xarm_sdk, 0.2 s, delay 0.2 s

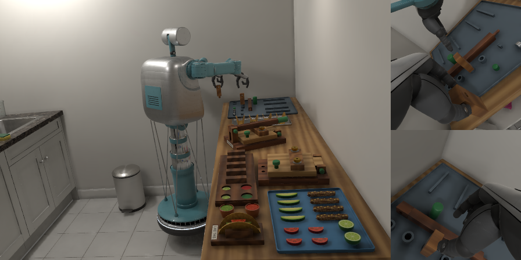R 635 -66 166, 13 21 -97, 67 -74 -7, 31, tips 15 15 124, 15 79 126, 6 44 75. L 531 95 179, 0 0 -100, -66 75 0, 17, tips 15 -25 124, 15 -68 125, 7 -45 63. Base. Camera -1388 -1856 734, 61 73 -31, 74 -66 -11
right.set_servo_cartesian([635.5, -66.4, 166.0, -175.8, -14.0, 41.2])
right.set_gripper_position(277)
right.move_thumb(14.8, 15.2, 124.4)
right.move_index(14.7, 79.0, 125.7)
right.move_middle(6.4, 44.0, 74.7)
left.set_servo_cartesian([531.1, 95.5, 178.8, -179.8, 0.0, -139.0])
left.set_gripper_position(146)
left.move_thumb(15.3, -25.0, 124.3)
left.move_index(15.2, -68.2, 125.1)
left.move_middle(6.6, -44.8, 62.9)
base.move(0.0, 0.0, 0.0)

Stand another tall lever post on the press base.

right.set_servo_cartesian([632.4, -53.5, 131.7, -179.7, -10.1, 41.2])
right.set_gripper_position(275)
right.move_thumb(14.9, 14.9, 124.4)
right.move_index(14.7, 79.1, 125.7)
right.move_middle(6.3, 44.0, 74.8)
left.set_servo_cartesian([520.0, 129.2, 187.8, -179.9, -0.2, -139.0])
left.set_gripper_position(10)
left.move_thumb(16.5, -42.7, 120.0)
left.move_index(17.7, -50.4, 120.1)
left.move_middle(6.6, -44.3, 63.5)
